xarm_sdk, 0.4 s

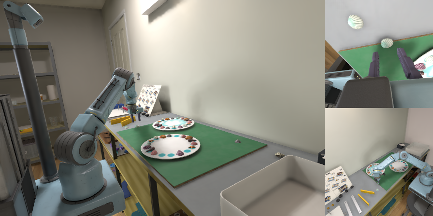R 450 483 902, -1 -1 -100, 100 0 -1, 39. Camera 58 -699 1221, 46 86 -20, 87 -49 -9
arm.set_servo_cartesian([450.2, 483.4, 901.7, -179.4, 0.6, 90.2])
arm.set_gripper_position(455)

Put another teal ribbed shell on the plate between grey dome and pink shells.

arm.set_servo_cartesian([452.5, 491.6, 900.4, -179.4, 0.4, 91.4])
